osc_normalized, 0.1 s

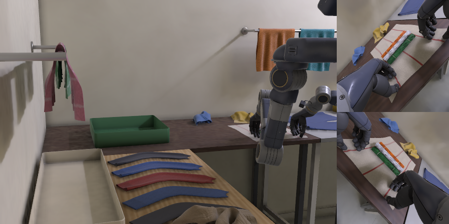R 441 -95 15, 0 0 -100, 97 26 0, 22, tips 15 28 125, 21 65 125, 4 65 126, -12 66 122, -28 68 109. L 446 98 15, 0 0 -100, -97 26 0, 22, tips 15 -28 124, 21 -66 126, 4 -65 125, -12 -66 121, -28 -68 109. Base. Camera -1116 980 468, 95 -25 -19, -26 -97 0

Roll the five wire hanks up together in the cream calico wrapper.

[0.002, 0.000, 0.000, 0.000, 0.000, 0.000, 0.72, 0.000, 0.007, 0.000, 0.000, -0.010, 0.000, 0.000, -0.012, 0.000, 0.000, -0.012, 0.000, 0.000, -0.011, 0.000, 0.003, -0.001, 0.000, 0.000, 0.000, 0.000, 0.71, 0.000, -0.008, 0.000, 0.000, 0.011, 0.001, 0.000, 0.011, 0.000, 0.000, 0.012, 0.000, 0.000, 0.011, 0.000, 0.000, 0.000, 0.000]
